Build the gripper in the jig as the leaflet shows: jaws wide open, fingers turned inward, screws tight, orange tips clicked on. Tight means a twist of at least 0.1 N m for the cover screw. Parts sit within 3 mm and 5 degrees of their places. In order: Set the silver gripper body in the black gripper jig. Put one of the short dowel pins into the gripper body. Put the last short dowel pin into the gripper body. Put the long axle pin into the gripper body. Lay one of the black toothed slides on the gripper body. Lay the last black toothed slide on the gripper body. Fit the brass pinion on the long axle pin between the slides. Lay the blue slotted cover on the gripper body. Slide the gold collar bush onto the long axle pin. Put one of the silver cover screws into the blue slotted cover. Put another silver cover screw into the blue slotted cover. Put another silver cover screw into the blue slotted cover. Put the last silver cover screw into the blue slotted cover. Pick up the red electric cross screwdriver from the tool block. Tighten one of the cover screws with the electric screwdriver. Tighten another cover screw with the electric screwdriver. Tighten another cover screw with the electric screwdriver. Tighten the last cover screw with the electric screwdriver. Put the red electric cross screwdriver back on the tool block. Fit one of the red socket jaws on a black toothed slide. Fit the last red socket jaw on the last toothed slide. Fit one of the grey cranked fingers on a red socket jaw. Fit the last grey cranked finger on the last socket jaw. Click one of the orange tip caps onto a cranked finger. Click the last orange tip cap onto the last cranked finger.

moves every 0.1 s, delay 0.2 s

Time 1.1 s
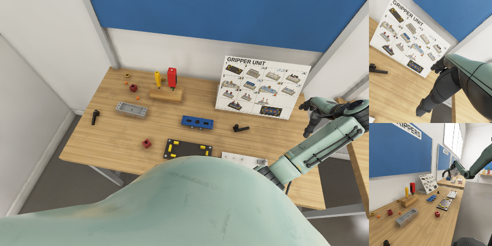C559 R627661349500600500524500597115t519487648i527625649m505626650r484626645e557640278

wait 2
Ri501500500m501500500r500488501
Ri502500500m502500500r500451492
Ri503500500m502500500r502430465
Rm502500500r503441438
Rr503474446
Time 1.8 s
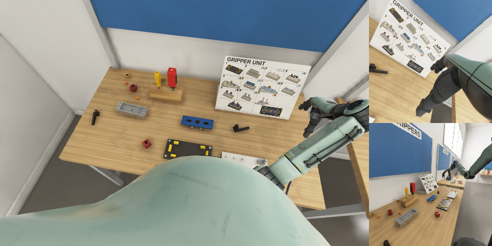C559 R627661349500600500524500597115t519487648i529625649m507626650r483575635e557640278

Rr501495471
Rr500500491
Ri500499500
R491501502t500504501i500494501m500496500
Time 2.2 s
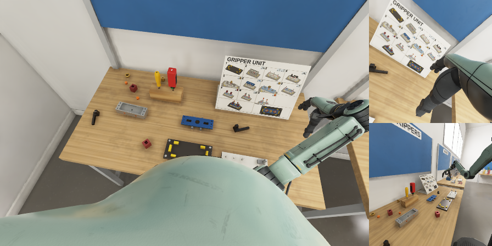C559 R627661349500600500524500597115t519487647i530625649m508626650r486548581e557640278

R478503505t500507501i500491501m500493500
R463505509t500510501i500489500m500490500
R451507512t500510500i500490500m500490500
R442509514t500510500i500496500m500489500
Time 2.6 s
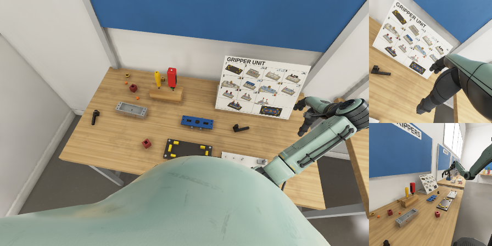C559 R617662351500600500524500597103t520494649i530615650m508619650r487548580e551644278

R438509515t500504500i500496500m500495500
R438509515t500504500i500497500m500495500
R438510516t500505500m500499500
R438510516500501501500t500514500i500495500m500494499r500501497
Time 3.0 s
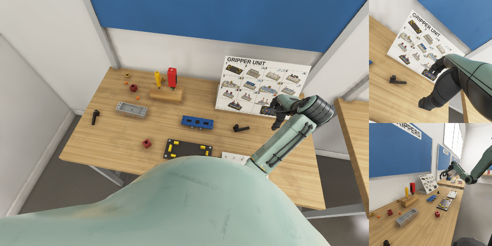C559 R591666358501600500524500597087t520503649i530608650m508609650r487548580e535652276

R438510515t500501500i501499500m500499500r500501500
R438510515r500500501
R438510515i500502500
R438510515
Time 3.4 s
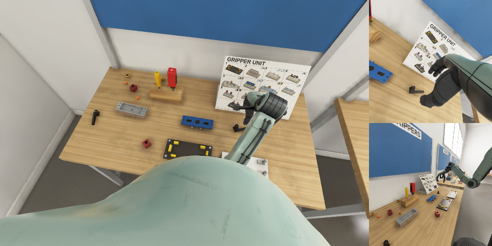C559 R563671365500600500525500597079t520508649i531606650m508606650r487549579e520657273

R438510515
R438510515
R438511515
R438511515
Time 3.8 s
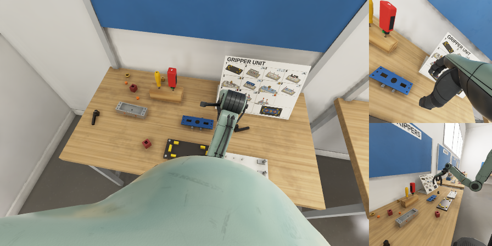C559 R535675372500600500525500597082t520506649i530607650m508607650r487548580e510659270

R438511515
R438511515
R438511516
R438511515500501501500
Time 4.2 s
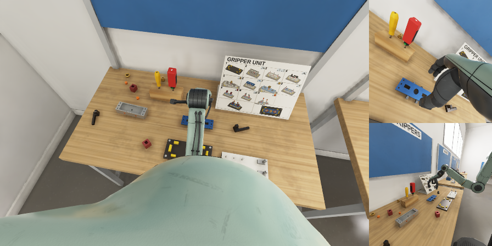C559 R508680378500600500525500597082t520506649i530607650m508607650r487548580e503659270

R438511515
R439511515
R439512515
R439513515
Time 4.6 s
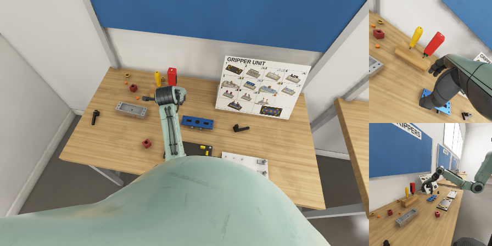C559 R480685385500600499526501596082t520506649i530607650m508607650r487548580e495657277

R438513515501500500500
R438513515
R439514515
R442515514
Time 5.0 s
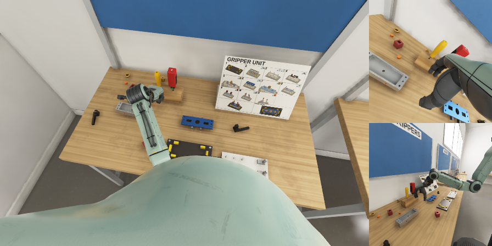C559 R452691392501600499527500596082t520506649i530607650m508607650r487548580e483652286

R447516514
R457515511
R469512508
R481510505
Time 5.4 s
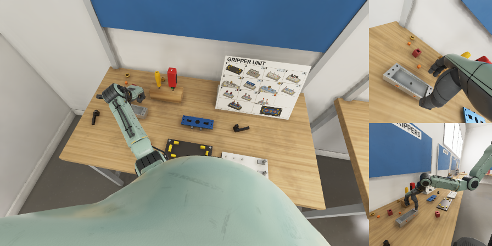C559 R429699398501600499527500596082t520506649i530607650m508607650r487548580e471644295

R491509503
R497506501
hold
R500500501
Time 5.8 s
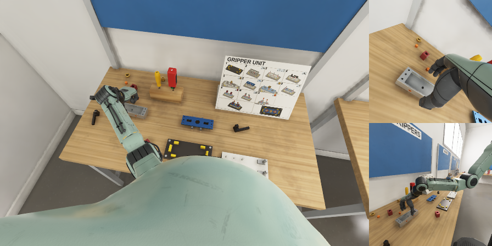C559 R423702399501600500526500596082t520506649i530607650m508607650r487548580e467641297

hold
hold
R501501500
R501506500t500504500i500497500m500496500
R501512501t500505500i500496500m500495500
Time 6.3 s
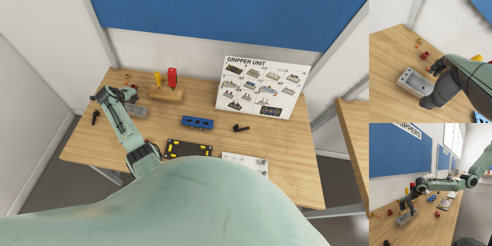C559 R423702399500600500526500596082t520506649i530607650m508607650r487548580e467641298

R501516501t500505500i500495500m500495500
R501518501t500504500i500495500m500495500
R501516501t500504500i500495500m500495500
R501513501t500504500i500495500m500495500
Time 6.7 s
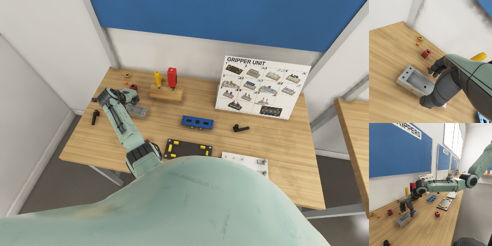C559 R423708400501600500526500596072t520510649i530602650m508602650r487548580e467640298

R500508500t500504500i500495500m500495500
R500505499500501501500t500504500i500495500m500495500
Rt500504500i500495500m500495500
R500501500t500504500i500495500m500495500
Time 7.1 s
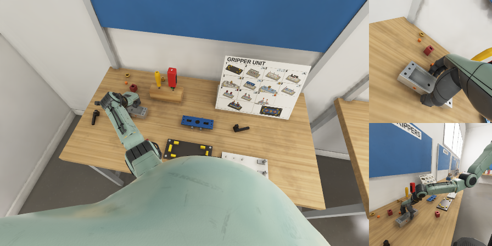C559 R423713400500600500527500596061t520515649i530596650m508595650r487548580e466639299

Rt500504500i500495500m500495500
Rt500506499i500497499m500497499
Rt501521497i499491498m500491497r500500497
Rt502534492i499485497m500485495r500500496
Rt503538491i499482497m500483495
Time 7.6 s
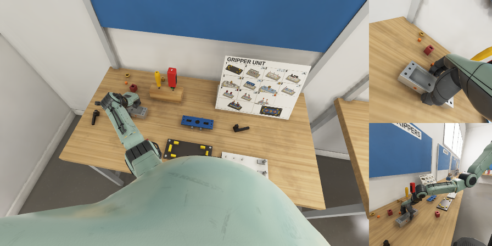C559 R423714400500600500527500596054t520518649i530591650m508591650r487548580e466639299

Rt503539490i499480496m499481494r500500497
Ri498480496r500500497
Rr500500497
R500498500r500501497
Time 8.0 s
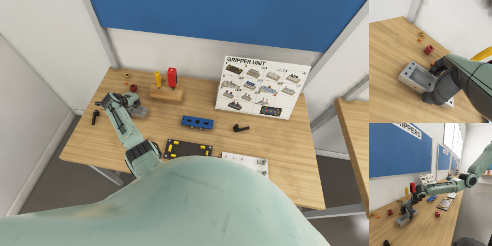C559 R423714400500600500527500596052t520520649i531590650m508591649r487549575e466639299

R501493500r500501497
R504486499
R514476496501502500500r500501497
R527469492501504500500
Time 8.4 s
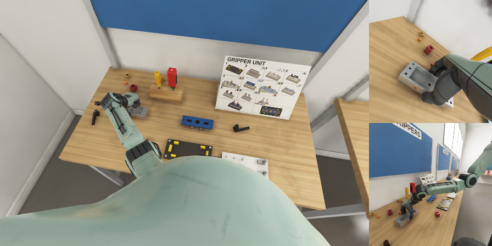C559 R424713399500600499527501596052t519520649i530590650m507590649r487549571e467640298

R540471487500506500500
R550476485500508500500r500502498
R557483483499509500500
R560486482499509499500
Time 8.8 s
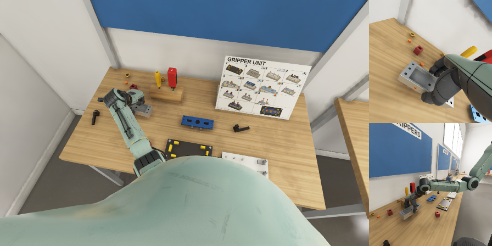C559 R437702395499600501534500594052t519520649i530590650m507590649r486550568e477649289

R562488481500510499500
R563490480500510499500
R563492480499510499500
R563493481499510499500
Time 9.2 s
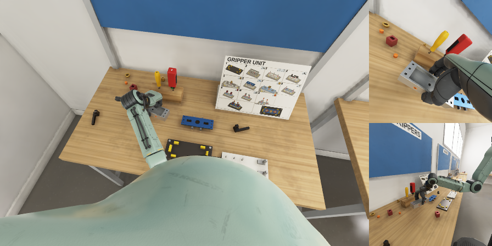C559 R464697387499600501547500588052t519520649i530590650m507590649r486552567e489656278

R558495483500509499500
R550496485500508499500
R539496488500507499500
R528497491500505499500
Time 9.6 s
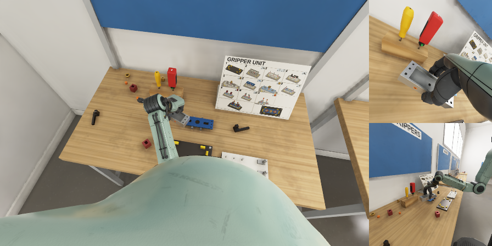C559 R490695379499600500559500581052t519520649i530590650m507590649r486552567e496659270

R516498495
hold
hold
hold
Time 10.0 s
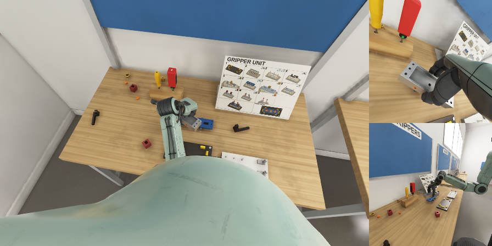C559 R500695376500600500564500577052t519520649i530590650m507590649r486552567e498660267

R500497499
B499500501
B496500507
B492500517
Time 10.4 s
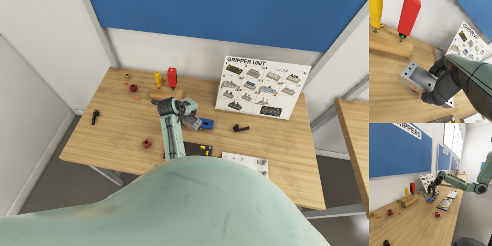C559 R500695376500600500564500577052t519520649i530590650m507590649r486552567e498660267

B486500528
R498496498500500500500 B481499538
R498496498 B477499547
B474499552
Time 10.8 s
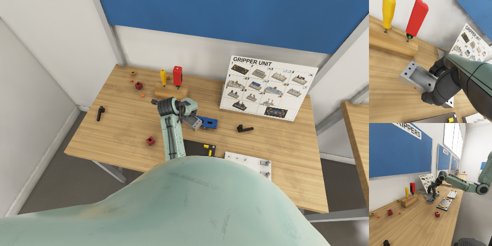C560 R500695375500600500564500577052t519520649i530590650m507590649r486552567e497660265

R499498499 B471499556
B469498560
R500497499 B468498562
B469498560
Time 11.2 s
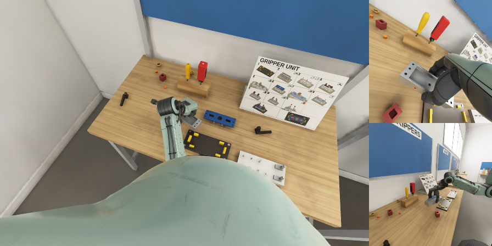C560 R500695376500600500564500577052t519520649i530590650m507590649r486552567e497660265

B471498557
B473498553
B476499546
B480499538
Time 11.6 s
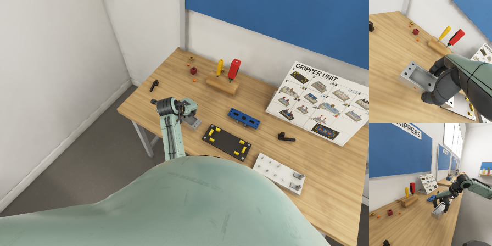C559 R500695376500600500564500577052t519520649i530590650m507590649r486552567e497660266

B484499530
R501497500 B489500521
R502498500 B495500510
R503498501
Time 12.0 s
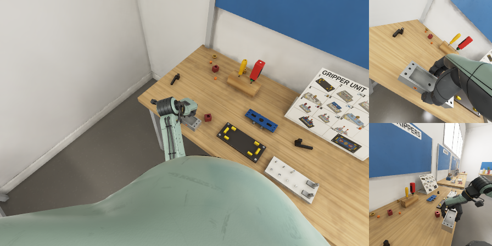C559 R500695376500600500564500577052t519520649i530590650m507590649r486552567e499660268

hold
hold
Rt504539489m500482495
hold
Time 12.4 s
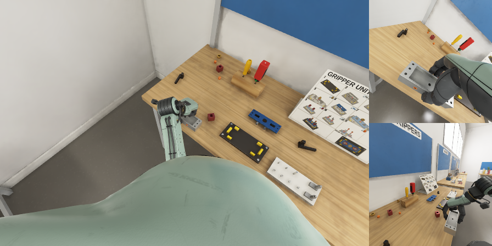C560 R500695376500600500564500577052t519520649i530590650m507590649r486552567e498660267

hold
hold
R509498497
R520497493
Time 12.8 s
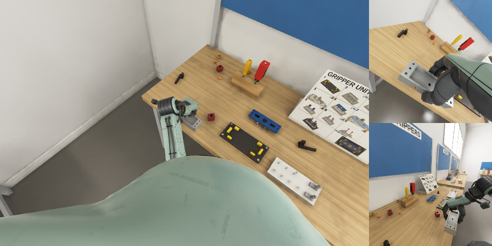C559 R500695376500600500564500577052t520520649i530590650m508591650r486552567e498660268

R535497487
R548498483500501500500
R558499481
R563500479500501500500
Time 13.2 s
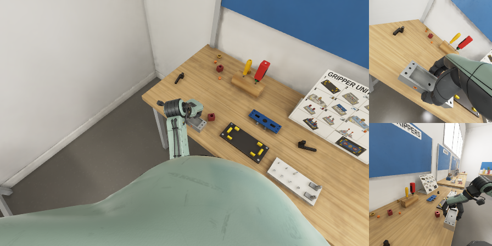C559 R515695371500600500564500577052t520520649i530590650m508591650r486552567e502661262

R565501478
R564501478501502499500
R564503478
R564504479
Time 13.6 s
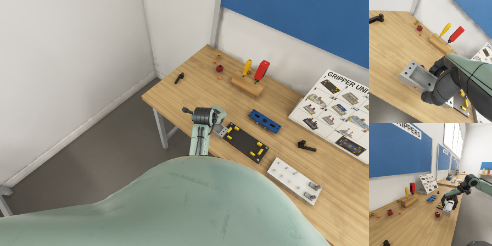C559 R540696363499600500565501576052t520520649i530591650m508591650r486552567e505662256

R561507480500501499500
R556509482
R542510486
R527511491500501498500
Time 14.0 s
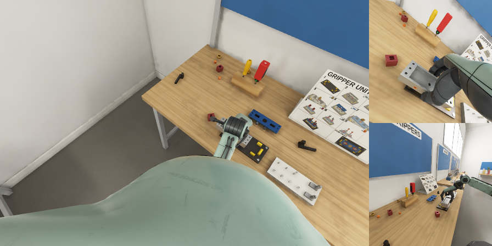C559 R567700354499600500566501575052t520520649i530591650m508591650r486552567e509662256

R513511495
R504508498
R499503500
R499499501
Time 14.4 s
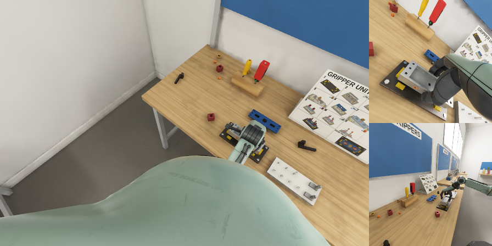C559 R578706350500600500566500575052t520520649i530591650m508591650r486552567e510662256

hold
hold
hold
hold
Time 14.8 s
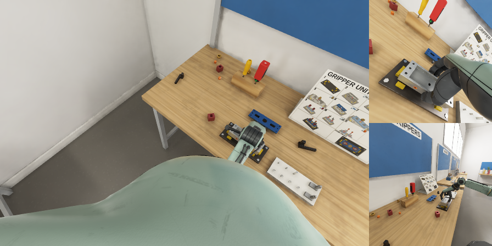C559 R578707350500600500566499575052t520520649i530591650m508591650r486552567e510662256

hold
R499497499
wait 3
R500497501499500500500
R501497502
R501499502499500501500
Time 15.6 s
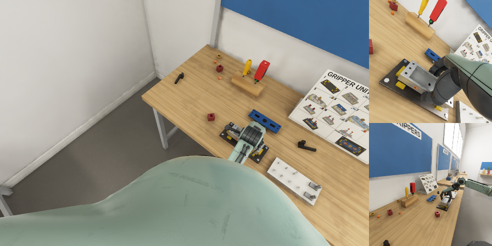C559 R578707350500600500566500575052t520520649i530591650m508591650r486552567e510662256

R500501500
R500502499
R500502499
R500502500
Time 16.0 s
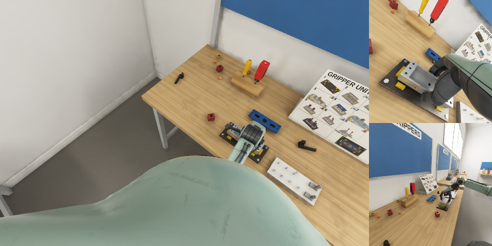C559 R578708351499600499566501575052t520520649i530591650m508591650r486552567e511661257

R500502500
R500502500
R499501499
hold
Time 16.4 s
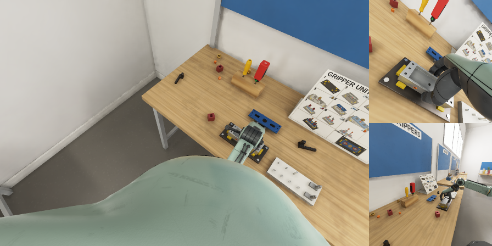C559 R578710351499600499566501575052t520520649i530591650m508591650r486552567e511661257

hold
R500497500
hold
R500500500t502529494i499485497m500485496
Rt501510499i500495499m500495499
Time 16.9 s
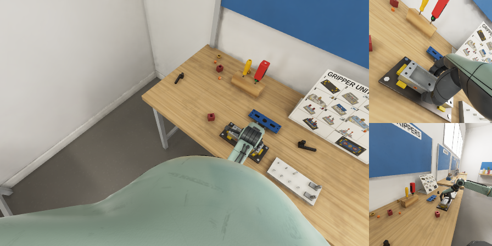C559 R578711351499600499566501575052t520520649i530591650m508591650r486552567e511661257

Rt500500499i500501500m500501500
Rt500500499
Rt499500500i500501500m500501500
Rt500500501i500501500m500501500
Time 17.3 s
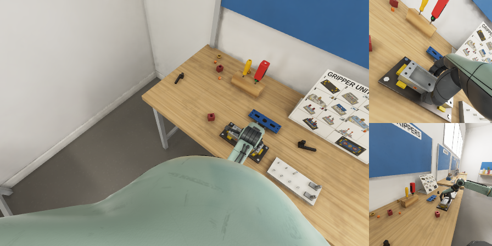C559 R578711351500600499566501575056t520518648i531592650m508592650r486552567e511662257

Rt500498500i500503500m500503500
Rt500494500i500507500m500507500r500498504
Rt500493500i500509500m500509500r500498506
Rt500495500i500506500m500505500r500499506
Rt500499500i500501500r500499507
Rr500499506
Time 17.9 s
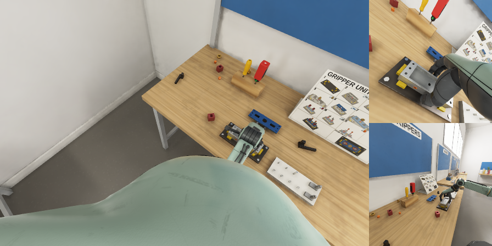C559 R578711351500600499566501575070t520511649i531601650m508601650r487550572e511661257

R500499500r500498505
R500496500
R500492500
R500491500
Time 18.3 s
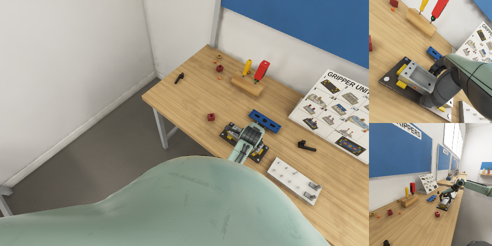C559 R578710351499600499566501575071t520511649i531601650m508601650r487548579e511661257

R500490499
R501485498
R505481496500501500500
R519483484500505500500
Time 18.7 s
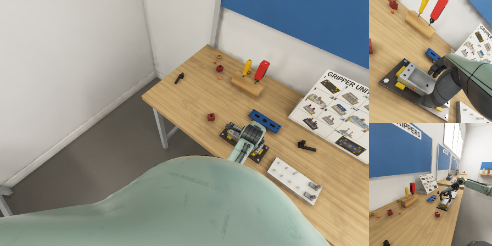C559 R578706351500600499566501575071t520511649i531601650m508601650r487548579e511661257

R534488471500508500500
R545492462500511500500
R548495459499512500500
R544497463499511500500
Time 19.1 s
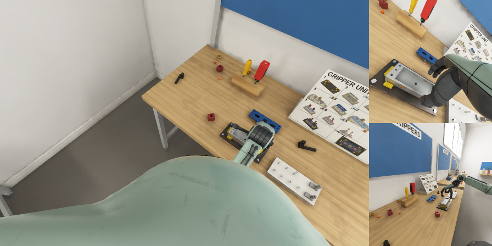C559 R589699341500600500573501569071t520511649i531601650m508601650r487548579e514661257

R537499469499510499500
R528499476499508499500
R519500483499505499500
R510500492
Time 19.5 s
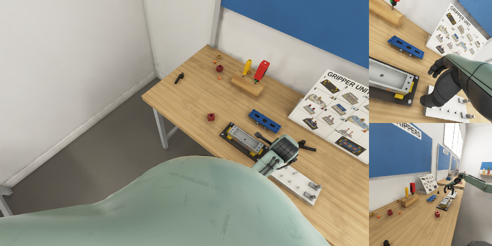C559 R608698325499600499584501555071t520511649i531601650m508601650r487548579e518661257

R503500498500501499500
hold
hold
hold
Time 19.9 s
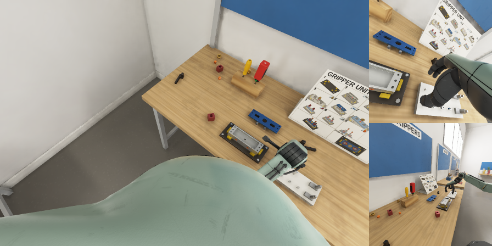C559 R611698323500600499585501553071t520511649i531601650m508601650r487548579e518661256

hold
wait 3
Ri500501500m500499499
Rt500495501i498508501m499486495
Rt500486501i494516501m498464477
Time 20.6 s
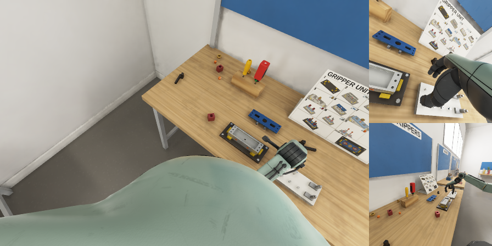C559 R611698323500600499585500553070t520511649i531601650m508600650r487548579e519661256

Rt500480499i493519499m499457456
Rt500482498i493515497m501469452
Ri494508498
hold
